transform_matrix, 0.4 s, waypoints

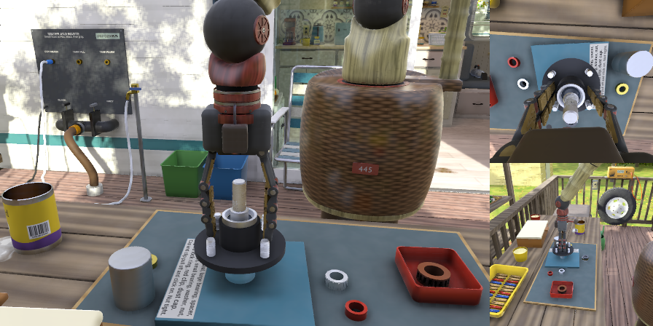R 634 -184 114, 0 1 -100, 21 -98 0, 72. Camera 1137 -26 400, -90 -27 -34, -28 96 -1
matrix: 0.977 0.215 0.003 0.634 0.215 -0.977 0.005 -0.184 0.004 -0.005 -1.000 0.114; gripper: 0.072

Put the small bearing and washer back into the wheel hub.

matrix: 0.977 0.215 0.004 0.631 0.215 -0.977 0.005 -0.184 0.005 -0.004 -1.000 0.195
